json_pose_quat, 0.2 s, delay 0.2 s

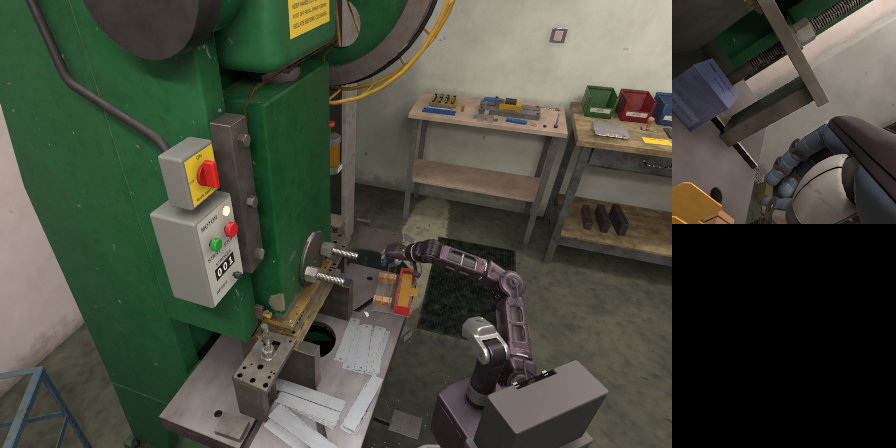R 609 -30 865, 44 4 -90, 65 67 35, 8, tips 13 29 104, 20 50 106, 5 49 105, -8 34 56, -18 32 50. Base. Camera -434 581 1866, 76 -30 -57, -37 -93 0
{"arm": {"position": [0.609, -0.030, 0.865], "rotation": [0.199, 0.389, 0.893, 0.108], "gripper": 0.008, "thumb": [0.013, 0.029, 0.104], "index": [0.020, 0.050, 0.106], "middle": [0.005, 0.049, 0.105], "ring": [-0.008, 0.034, 0.056], "little": [-0.018, 0.032, 0.050]}, "base": [0.000, 0.000, 0.000]}

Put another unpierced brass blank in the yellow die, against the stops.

{"arm": {"position": [0.590, -0.018, 0.854], "rotation": [0.149, 0.321, 0.935, -0.011], "thumb": [0.013, 0.029, 0.105], "index": [0.020, 0.049, 0.106], "middle": [0.005, 0.050, 0.105], "ring": [-0.008, 0.034, 0.055], "little": [-0.017, 0.032, 0.050]}}
